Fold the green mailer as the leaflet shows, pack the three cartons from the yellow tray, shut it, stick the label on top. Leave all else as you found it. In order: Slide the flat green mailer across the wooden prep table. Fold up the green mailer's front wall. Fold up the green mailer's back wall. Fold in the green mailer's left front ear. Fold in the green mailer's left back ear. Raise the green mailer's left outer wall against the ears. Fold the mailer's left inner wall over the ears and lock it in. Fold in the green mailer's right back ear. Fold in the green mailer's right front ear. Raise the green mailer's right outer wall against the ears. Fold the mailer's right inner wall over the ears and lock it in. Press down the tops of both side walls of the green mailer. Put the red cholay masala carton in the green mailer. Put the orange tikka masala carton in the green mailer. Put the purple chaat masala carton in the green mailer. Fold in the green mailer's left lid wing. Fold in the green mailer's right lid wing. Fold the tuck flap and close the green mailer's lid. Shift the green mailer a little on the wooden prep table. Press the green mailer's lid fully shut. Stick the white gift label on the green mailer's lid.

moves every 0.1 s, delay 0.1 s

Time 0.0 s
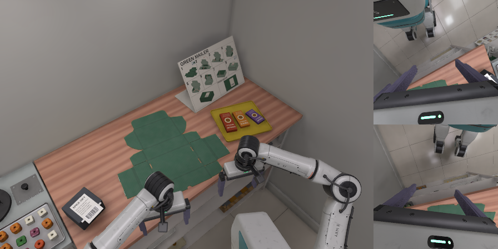C548 R547740386500600500404500474128e616686359 L481727344500600500404500473128e435679288

hold
R500498500 L500498500
R500492500e500493500 L500492500e500493500
R500485500e500484500 L500485500e500484500
R500480500e500479500 L500480500e500479500
R500476500e499478500 L500476500e501478500
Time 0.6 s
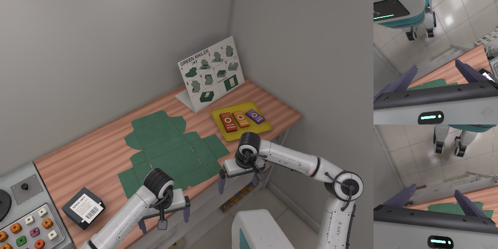C548 R547735386500600500404500474128e616683359 L481722344500600500404500473128e435675288

R500474500e499478499 L500474500e501478501
R500477499e500479500 L500477500e500479500
R500479500e500479500 L500480500e500479500
R500480500e500479500 L500480500e500479500
R500479500e500479500 L500479500e500479500
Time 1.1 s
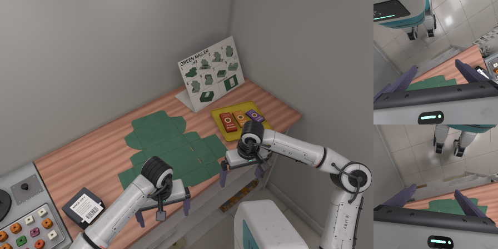C548 R547721386500600500404500474128e615671359 L481709344500600500404500473128e435663288

R500480500e500480500 L500480500e500480500
R500481500e500481500 L500481500e500481500
R500482500e500481500 L500482500e500481500
R500485500e501481501 L500485500e499481500
R500491500e501486501 L500491500e498486500
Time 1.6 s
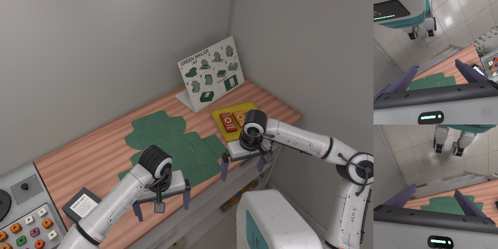C548 R547710386500600500404500473128e615659359 L481698344500600500404500473128e435652288

hold
hold
hold
hold
hold
B500500496
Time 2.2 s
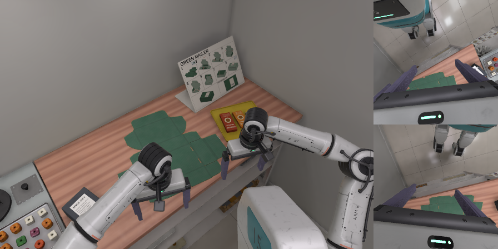C548 R547709386500600500404500474128e616656359 L481697344500600500404500473128e435648288

B500500488
B500500479
B500500470
B500500462
R501500500 B500500454
